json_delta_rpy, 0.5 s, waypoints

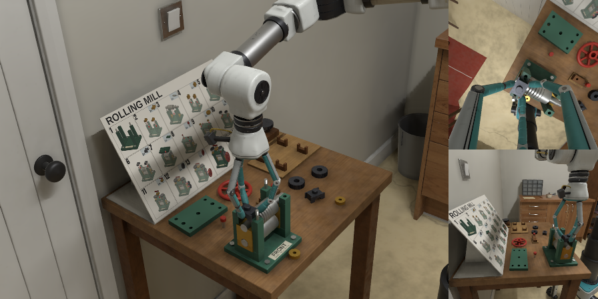R 500 81 149, 1 3 -100, -39 -92 -3, 34, tips 0 -28 202, 20 9 200, -19 9 200. Base. Camera 198 1083 972, 28 -79 -54, -95 -30 -6

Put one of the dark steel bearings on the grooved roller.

{"arm": {"position": {"x": -0.4, "y": 0.1, "z": -13.4}, "rotation": {"roll": -0.1, "pitch": 0.2, "yaw": 0.0}, "grip": 0.11, "thumb": {"thumb_x": 0.0, "thumb_y": 11.9, "thumb_z": -2.6}, "index": {"index_x": -0.5, "index_y": -7.4, "index_z": -1.3}, "middle": {"middle_x": 0.2, "middle_y": -7.4, "middle_z": -1.6}}, "base": {"forward": 0.3, "left": 0.5, "turn_left": 0.0}}
